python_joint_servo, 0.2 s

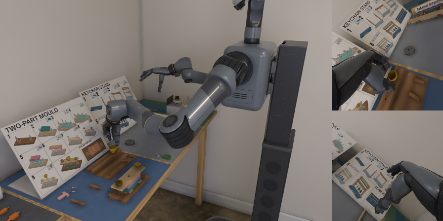R joints 20 44 -37 126 1 -57 51, 590 -101 273, 49 13 -86, 84 22 50, 96, tips 17 -13 122, 29 106 123, 6 107 125, -18 107 121. L joints 16 58 -30 106 57 -52 1, 573 266 95, 0 0 -100, -84 55 1, 48, tips 17 -15 123, 26 -79 125, 6 -79 124, -13 -41 66. Torso joints 723. Camera -160 1156 682, 43 -83 -36, -89 -46 1
right.servo_j([0.343, 0.768, -0.645, 2.195, 0.011, -0.998, 0.898])
right.gripper.move(0.096)
right.move_thumb(0.017, -0.013, 0.122)
right.move_index(0.029, 0.106, 0.123)
right.move_middle(0.006, 0.107, 0.125)
right.move_ring(-0.018, 0.107, 0.121)
left.servo_j([0.283, 1.006, -0.518, 1.849, 0.998, -0.903, 0.011])
left.gripper.move(0.048)
left.move_thumb(0.017, -0.015, 0.123)
left.move_index(0.026, -0.079, 0.125)
left.move_middle(0.006, -0.079, 0.124)
left.move_ring(-0.013, -0.041, 0.066)
torso.move(0.723)

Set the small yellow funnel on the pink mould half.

right.servo_j([0.342, 0.768, -0.645, 2.199, 0.009, -1.000, 0.898])
right.move_index(0.029, 0.106, 0.124)
left.servo_j([0.317, 0.941, -0.558, 1.775, 0.932, -0.879, 0.036])
left.move_thumb(0.017, -0.014, 0.123)
left.move_index(0.027, -0.079, 0.125)
